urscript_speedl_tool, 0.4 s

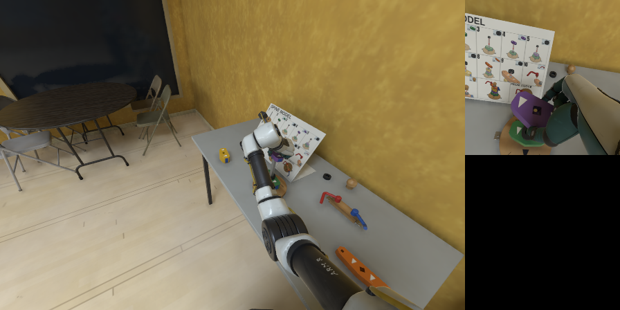R 198 490 626, -9 91 41, 97 -1 24, 29, tips 16 15 125, 14 74 125, 6 45 62, -10 43 56, -22 42 51. Base. Camera 722, 0 62 78, 100 0 0

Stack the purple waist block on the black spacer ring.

speedl(in_tool([-0.012, 0.001, 0.031, 0.00, 0.00, 0.00]), a=5)
rq_move(217)
set_thumb([-0.003, 0.001, -0.002])
set_index([0.000, 0.000, 0.000])
set_middle([0.000, 0.000, 0.000])
set_ring([0.000, 0.000, 0.000])
set_little([0.000, 0.000, 0.000])
set_base([0.000, 0.000, 0.000])
